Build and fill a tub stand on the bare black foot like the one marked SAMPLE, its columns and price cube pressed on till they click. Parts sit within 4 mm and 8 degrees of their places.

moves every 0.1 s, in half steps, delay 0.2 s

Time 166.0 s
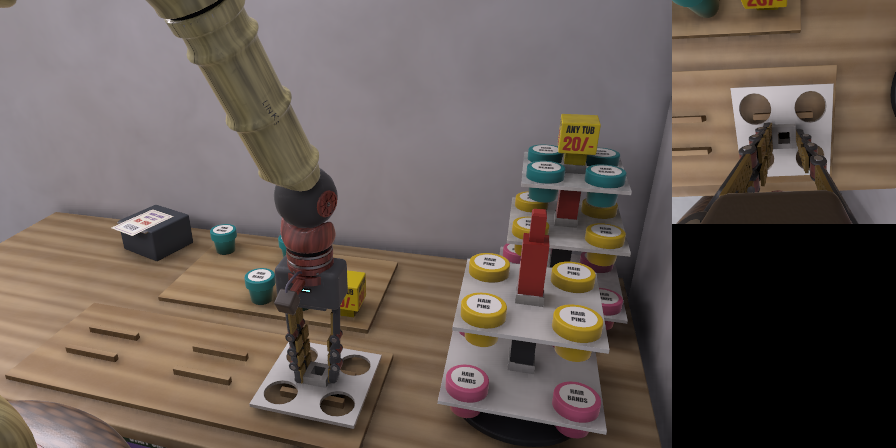C526 R487639419500600500595500469035e449480378

R499480499
R499460499
R501428499
R503406497
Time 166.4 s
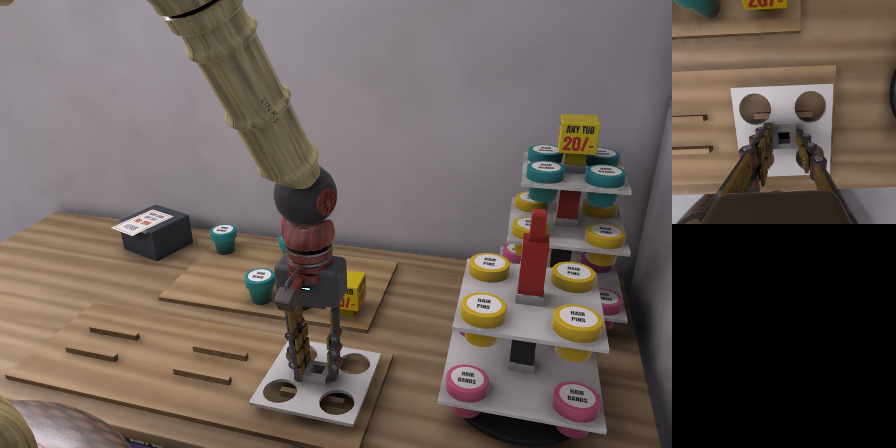C526 R487636419500600500595500469035e447478376

R506390497
R508388497
R516386498
R520388497
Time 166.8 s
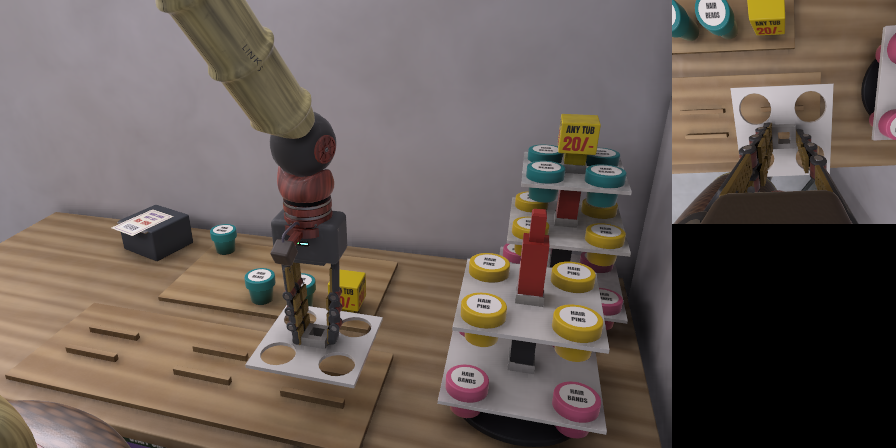C526 R488615419500600500595500470035e439468367

R525388496
R530390495
R538392495
R547396494
